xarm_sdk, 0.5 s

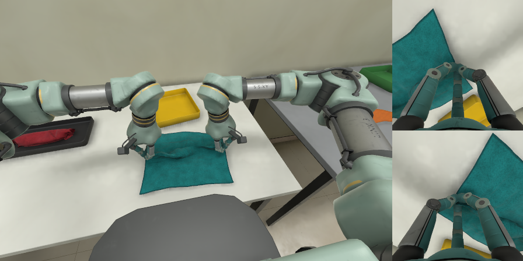R 434 -178 46, -2 -21 -98, 8 98 -21, 0, tips 0 -5 147, 7 3 146, -10 6 148. L 440 93 64, 1 21 -98, 3 98 21, 0, tips 0 3 148, 7 -4 148, -7 -4 148. Base. Head -11 46. Camera 105 -16 499, 68 -13 -72, -19 -98 0
right.set_servo_cartesian([433.5, -178.3, 46.3, -168.1, 0.0, 175.2])
right.set_gripper_position(0)
right.move_thumb(0.0, -5.1, 147.0)
right.move_index(6.5, 2.7, 146.2)
right.move_middle(-9.8, 5.7, 147.8)
left.set_servo_cartesian([440.3, 92.9, 64.4, 167.9, 0.1, 178.0])
left.set_gripper_position(0)
left.move_thumb(0.0, 3.0, 147.7)
left.move_index(6.8, -4.3, 148.3)
left.move_middle(-7.3, -3.8, 148.5)
base.move(0.0, 0.0, 0.0)
head.move(-10.9, 46.1)

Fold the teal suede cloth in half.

right.set_servo_cartesian([433.9, -179.6, 64.5, -168.1, 0.0, 178.7])
right.set_gripper_position(175)
right.move_thumb(0.0, 19.3, 130.1)
right.move_index(-20.4, -12.2, 123.4)
right.move_middle(21.8, -12.4, 122.0)
left.set_servo_cartesian([440.3, 92.8, 64.4, 168.0, 0.1, 178.0])
left.set_gripper_position(226)
left.move_thumb(0.0, -23.2, 129.2)
left.move_index(-25.2, 14.6, 120.1)
left.move_middle(25.2, 14.6, 120.2)
